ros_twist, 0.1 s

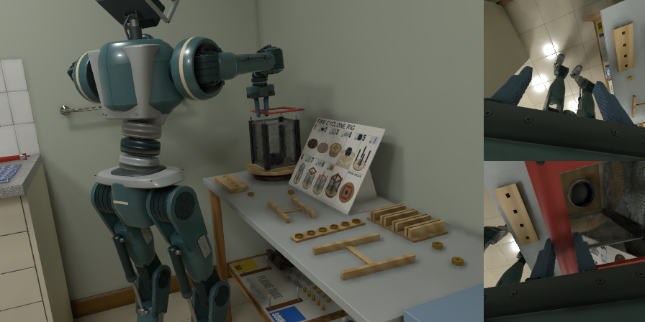R 600 -116 1041, 2 -1 -100, 77 -64 2, 27. L 359 266 1165, 0 0 -100, 30 -95 0, 91. Base. Camera -938 -932 1251, 83 51 -23, 50 -86 -8

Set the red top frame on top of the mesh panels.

right_twist: {linear: {x: 0.002, y: 0.066, z: -0.031}, angular: {x: -0.05, y: -0.08, z: -0.01}}
right_gripper: {position: 0.000}
left_twist: {linear: {x: 0.000, y: 0.000, z: 0.000}, angular: {x: 0.00, y: 0.00, z: 0.00}}
left_gripper: {position: 0.091}
cmd_vel: {linear: {x: 0.000, y: 0.000}, angular: {z: 0.00}}
